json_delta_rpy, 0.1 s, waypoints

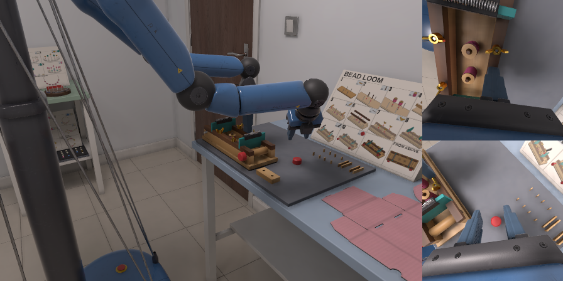R 636 -256 118, 34 52 -78, 88 -48 6, 42. L 577 -62 88, 0 0 -100, 100 0 0, 0. Base. Camera -96 -960 515, 46 80 -39, 86 -51 -2

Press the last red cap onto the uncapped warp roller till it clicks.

{"right": {"position": {"x": 2.0, "y": -1.6, "z": -54.9}, "rotation": {"roll": 2.6, "pitch": 2.1, "yaw": -1.3}}, "left": {"position": {"x": -1.1, "y": 0.9, "z": -16.2}, "rotation": {"roll": -0.1, "pitch": 0.2, "yaw": 0.2}}, "base": {"forward": -0.7, "left": 0.5, "turn_left": 0.0}}
